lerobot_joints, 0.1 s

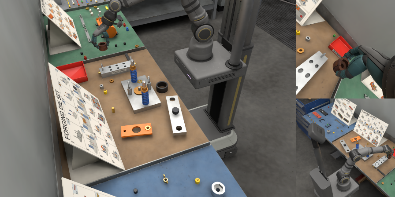R joints 15 21 -1 87 16 37 -25, 582 -100 142, 0 0 -100, 100 0 0, 37, tips 13 12 105, 20 61 105, 6 61 105. Torso joints 520. Base. Camera 701 1067 825, -21 -70 -69, -94 33 -5
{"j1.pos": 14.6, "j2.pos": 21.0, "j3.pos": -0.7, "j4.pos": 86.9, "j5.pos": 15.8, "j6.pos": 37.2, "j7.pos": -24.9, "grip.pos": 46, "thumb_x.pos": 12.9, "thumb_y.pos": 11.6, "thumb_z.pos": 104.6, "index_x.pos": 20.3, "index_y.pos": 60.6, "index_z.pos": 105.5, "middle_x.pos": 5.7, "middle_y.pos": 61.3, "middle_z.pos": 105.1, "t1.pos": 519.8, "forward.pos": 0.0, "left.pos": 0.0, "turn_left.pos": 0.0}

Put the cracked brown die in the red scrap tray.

{"j1.pos": 13.1, "j2.pos": 24.6, "j3.pos": -1.5, "j4.pos": 79.5, "j5.pos": 14.3, "j6.pos": 40.0, "j7.pos": -21.9, "grip.pos": 27, "thumb_x.pos": 13.9, "thumb_y.pos": 31.3, "thumb_z.pos": 101.3, "index_x.pos": 19.0, "index_y.pos": 50.9, "index_z.pos": 103.5, "middle_x.pos": 5.4, "middle_y.pos": 51.5, "middle_z.pos": 102.2, "t1.pos": 519.9, "forward.pos": 0.0, "left.pos": 0.1, "turn_left.pos": 0.0}
